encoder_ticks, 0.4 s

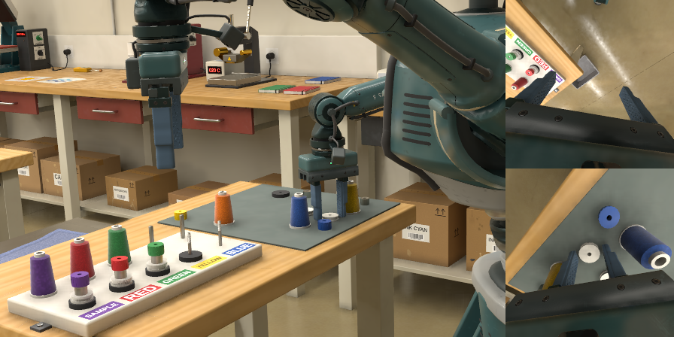R joints 97 120 -116 127 -105 77 -102, 204 -476 15, 0 0 -100, 93 38 0, 42. L joints 128 31 -111 95 -58 88 -123, 448 130 280, 0 0 -100, 0 100 0, 110. Torso joints 412. Base. Camera 339 1143 479, 1 -98 -22, -100 0 -5
3153,3410,731,3495,856,2921,886,42,3508,2400,780,3127,1389,3049,649,110,412,0,0,2048

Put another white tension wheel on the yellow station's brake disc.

3151,3408,727,3492,853,2916,890,42,3508,2400,780,3127,1389,3048,650,110,412,0,0,2048
